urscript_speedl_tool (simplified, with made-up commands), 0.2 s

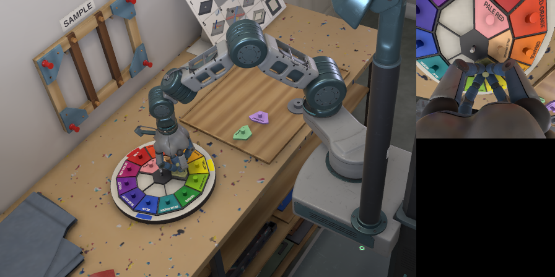R -267 1330 1181, 1 100 0, 86 -1 51, 10, tips 0 -14 156, 14 0 156, 0 15 156, -14 0 156. Base. Camera 1388, -9 72 69, 99 13 0

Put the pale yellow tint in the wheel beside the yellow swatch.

speedl(in_tool([0.001, -0.002, 0.008, 0.02, 0.05, 0.01]), a=5)
rq_move(255)
set_thumb([0.000, 0.000, 0.000])
set_index([0.000, 0.000, 0.000])
set_middle([0.000, 0.000, 0.000])
set_ring([0.000, 0.000, 0.000])
set_base([0.000, 0.000, 0.00])
